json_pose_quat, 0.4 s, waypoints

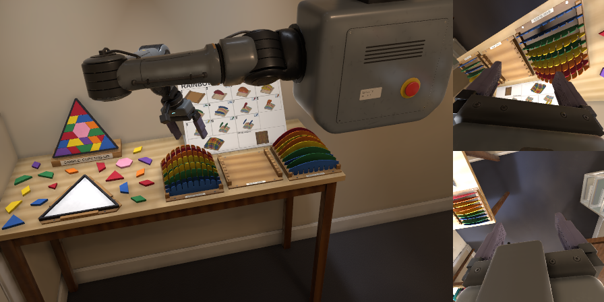R 465 -437 412, 0 0 -100, 0 -100 0, 94. L 352 386 209, 3 -32 -95, 61 75 -24, 94. Base. Camera -777 505 840, 83 -18 -53, -23 -97 -4
{"right": {"position": [0.465, -0.437, 0.412], "rotation": [0.001, 1.000, 0.000, 0.000], "gripper": 0.094}, "left": {"position": [0.352, 0.386, 0.209], "rotation": [0.066, 0.318, 0.934, -0.150], "gripper": 0.094}, "base": [0.000, 0.000, 0.000]}

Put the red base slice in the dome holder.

{"right": {"position": [0.465, -0.437, 0.411], "rotation": [0.000, 1.000, 0.000, 0.000]}, "left": {"position": [0.369, 0.330, 0.186], "rotation": [0.053, 0.534, 0.837, -0.108]}}
